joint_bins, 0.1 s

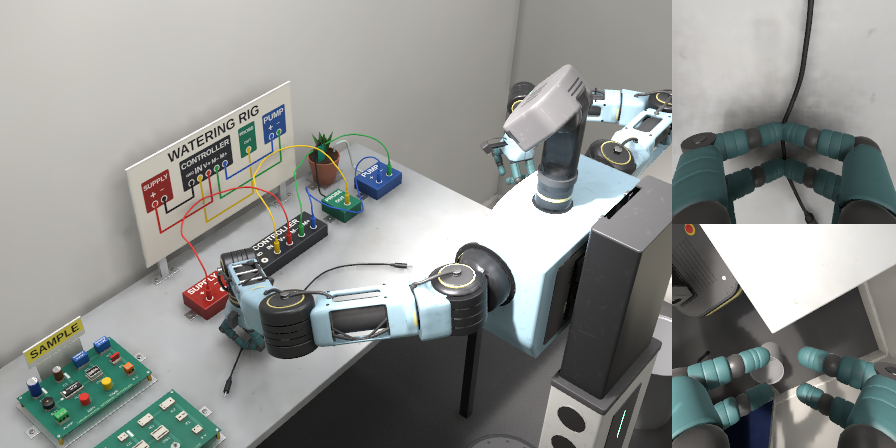R joints 107 96 -111 125 86 -87 59, 353 -388 110, 0 0 -100, 87 -50 0, 21, tips 19 -18 109, 19 19 109, -19 19 109, -19 -18 109. L joints 84 53 -106 81 89 -69 39, 519 324 -1, 0 0 -100, -99 -16 0, 0, tips 19 4 110, 19 -6 111, -19 -5 111, -19 6 110. Torso joints 630. Base. Camera -473 1081 1340, 53 -56 -64, -73 -68 -2

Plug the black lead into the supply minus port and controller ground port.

128 128 128 128 128 128 128 48 128 128 128 128 128 128 128 128 128 128 128 128 128 128 128 128 128 128 128 0 128 128 128 128 128 128 128 128 128 128 128 128 128 128 128 128
